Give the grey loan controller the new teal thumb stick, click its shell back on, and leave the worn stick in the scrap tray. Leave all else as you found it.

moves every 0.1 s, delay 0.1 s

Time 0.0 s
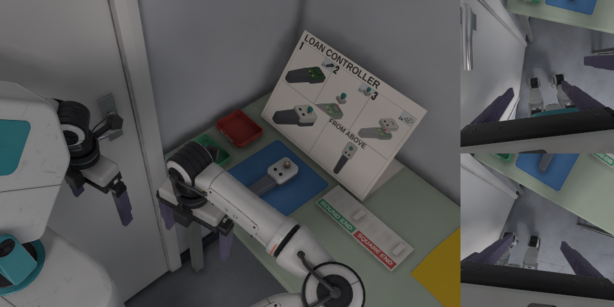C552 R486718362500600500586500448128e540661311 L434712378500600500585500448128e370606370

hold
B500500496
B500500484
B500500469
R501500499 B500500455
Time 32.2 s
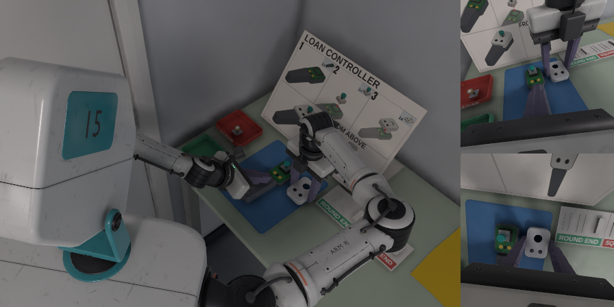C552 R554761424501600500563500422057e576682353 L529755430566563540551501414000e420673403

R499476502
R493477509
R486481516
R480491523
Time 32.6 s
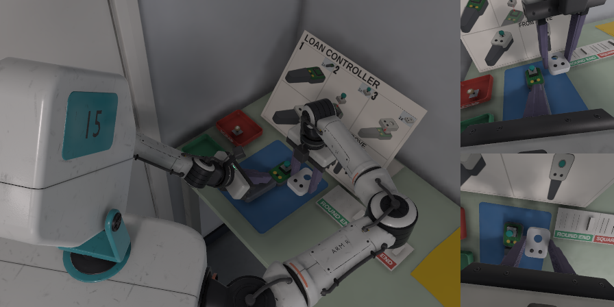C552 R552751426500600500563500422057e575679354 L529754430566563540551501414000e420673403

R478499528
R480503526
R484504521
R492507512
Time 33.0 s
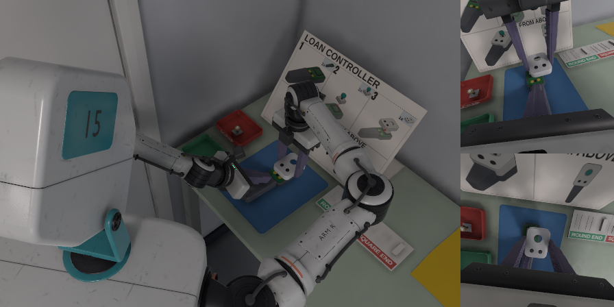C552 R543748436500600499563499422057e566678366 L529755430566563540551501414000e420673403

R498509504
R501507501
hold
hold
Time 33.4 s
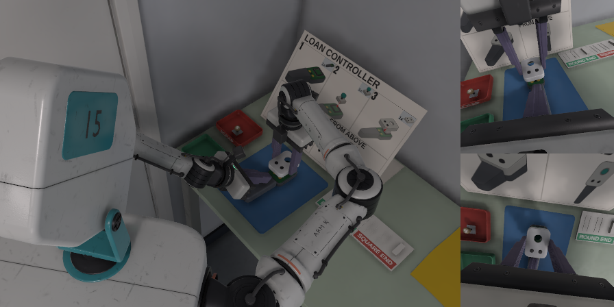C552 R541751439501600500563500422057e563680368 L529754430566563540551501414000e420673403

hold
R500505500
R500509500
R501512500
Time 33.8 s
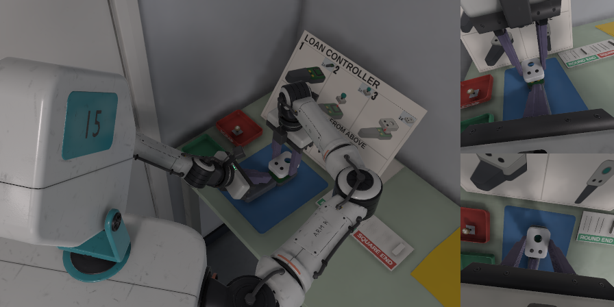C552 R541753439501600500563500422057e563680368 L529755430566563540551501414000e420673403

R501512501
R500511501
R499509500
R499510499
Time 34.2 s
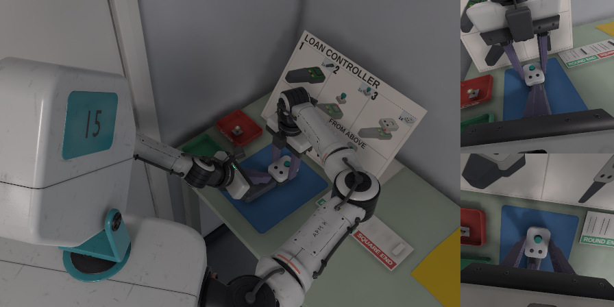C552 R541757440500600500563500422057e563682368 L529754430566563540551501414000e420673403

R500511500
R501513500500500501500
R501517500
R501517500
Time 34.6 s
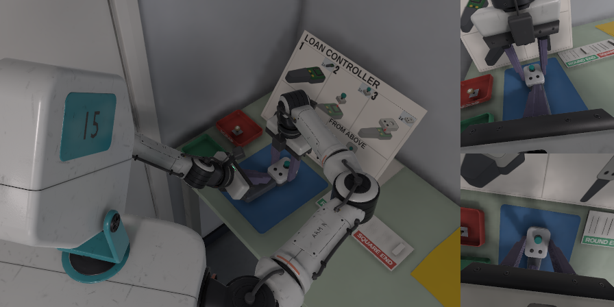C552 R541759439500600500563500422057e563683368 L529755430566563540551501414000e420673403

hold
R500510500
R500504500
R500500500
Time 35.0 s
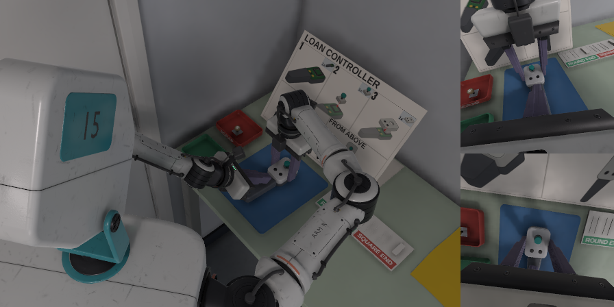C552 R541759439500600500563500422057e563683368 L529755430566563540551501414000e420673403

R500497500
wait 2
R500498501
R500500501500500500519
hold
R500501500
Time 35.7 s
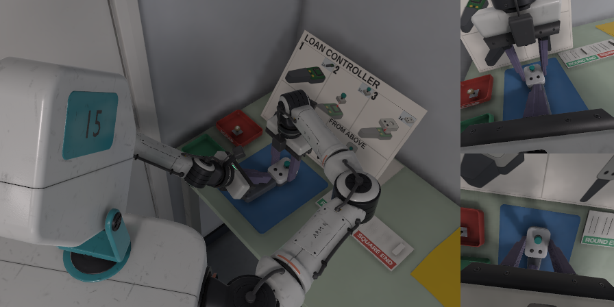C552 R541759439500600500563500422057e563683368 L529754430566563540551501414000e420673403

hold
hold
hold
R501499500500500500504 L499505499
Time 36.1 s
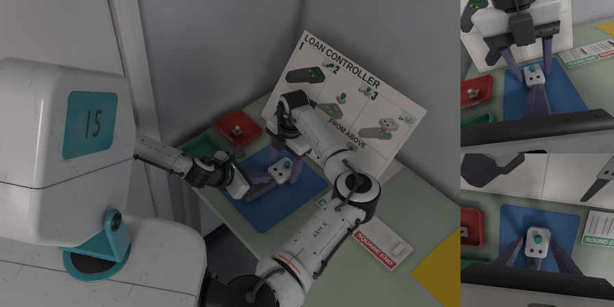C552 R541759439500600500563500422076e564683368 L529754430566563540551501414000e420673403

R501492500 L499499496
R500483500 L499491494
R499476499e501486500 L500479492e500492500
R500472497 L500472490e500474496
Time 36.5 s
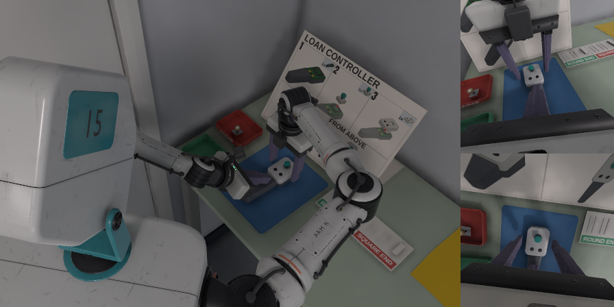C552 R541755439500600500563500422080e564681368 L529753429566564540551501414000e420671403

R500469493 L499469489
R500467489 L500469489500500500540
R500468486 L499475491
R500470485 L500481494
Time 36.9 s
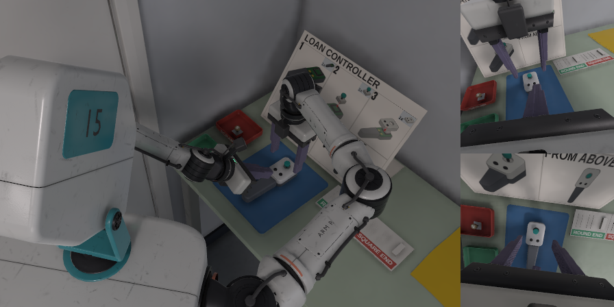C552 R541741436500600501563500422080e566674365 L529740424566564540551501414000e419660401

R501476486 L500490497
R500483488
R500491493
hold
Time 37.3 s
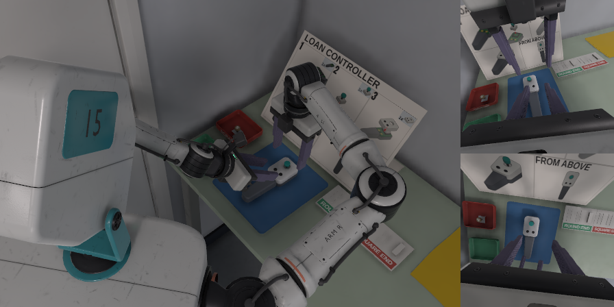C552 R541730430500600501563500422080e570670361 L529734422566564540551501414040e418656400

L500500500
hold
hold
hold
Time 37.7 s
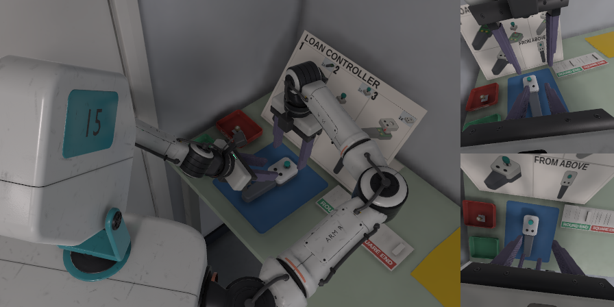C552 R541729430500600500563500422080e570670360 L529734422566564540551501414040e418656400

hold
hold
hold
hold
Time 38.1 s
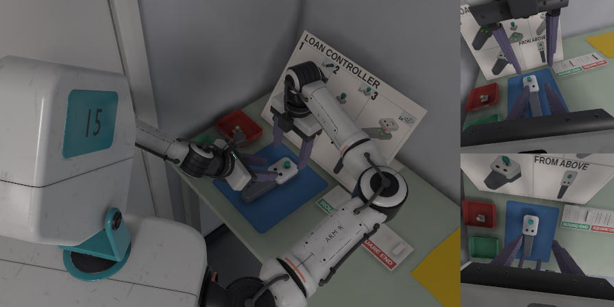C552 R541729430500600500563500422080e570670360 L529734422566564540551501414040e418656400

hold
hold
hold
hold
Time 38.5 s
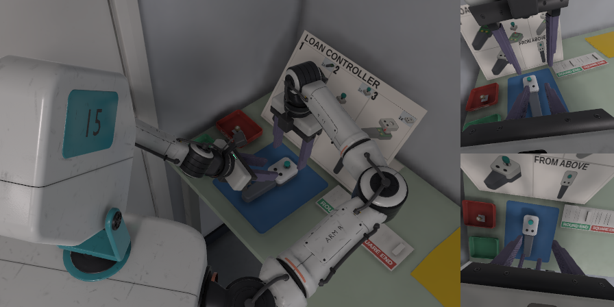C552 R541729430500600500563500422080e570670360 L529734422566564540551501414040e418656400

done
